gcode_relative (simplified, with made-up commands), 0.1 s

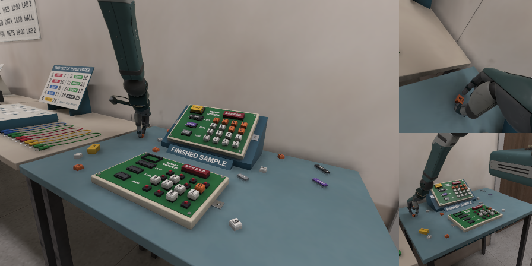R 617 374 19, -2 6 -100, 88 47 1, 15, tips 15 26 124, 16 67 125, 6 43 74. Base. Camera 63 -249 272, 82 50 -29, 53 -85 5

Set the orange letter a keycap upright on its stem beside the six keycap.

G91 G1 X-0.1 Y0.2 Z-0.4 A0.0 B0.2 C0.1 S14.5
